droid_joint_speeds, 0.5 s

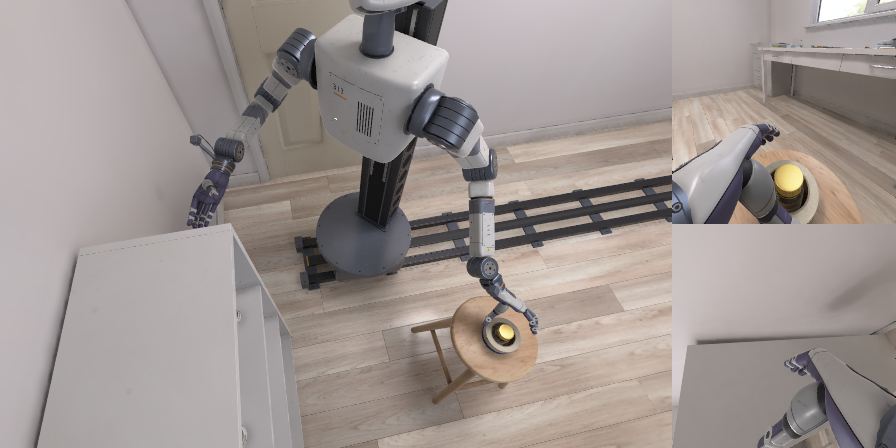R joints -14 39 -3 123 -142 20 -50, 520 -227 873, 61 75 25, 70 -36 -61, 96, tips 15 -12 123, 21 106 124, 4 106 125, -13 107 122, -28 104 102. L joints -39 13 32 89 -40 -38 144, 165 657 553, 54 39 -75, 44 -89 -14, 96, tips 14 25 115, 21 -118 117, 4 -119 117, -13 -120 114, -28 -116 94. Torso joints 598. Base. Camera 695 373 1649, -40 -31 -86, -60 80 -1

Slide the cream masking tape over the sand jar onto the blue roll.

[0.00, 0.00, 0.00, 0.00, 0.00, 0.00, 0.00, 0.00, 0.000, 0.000, 0.000, 0.000, 0.000, 0.000, 0.000, 0.000, 0.000, 0.000, 0.000, 0.000, 0.000, 0.000, 0.000, -0.58, -0.05, 0.15, 0.66, 0.47, -0.11, -0.13, 0.00, 0.000, 0.000, 0.000, 0.000, 0.000, 0.000, 0.000, 0.000, 0.000, 0.000, 0.000, 0.000, 0.000, 0.000, 0.000, -0.001, 0.000, 0.000, 0.000]
